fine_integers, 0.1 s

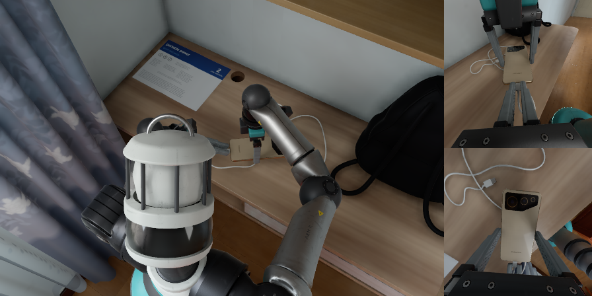R 426 82 88, -1 -1 -100, -79 -61 2, 74. L 373 153 92, 50 -66 -56, -79 -61 1, 10. Camera -70 -190 1073, 39 31 -87, 55 -84 -5
42644,8245,8817,28020,-13837,-10,7397,37313,15272,9167,22030,-10757,11594,1032

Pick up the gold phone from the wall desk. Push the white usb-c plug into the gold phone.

42372,8588,8896,28112,-13777,-160,6420,36885,15707,9238,22159,-10829,11437,16
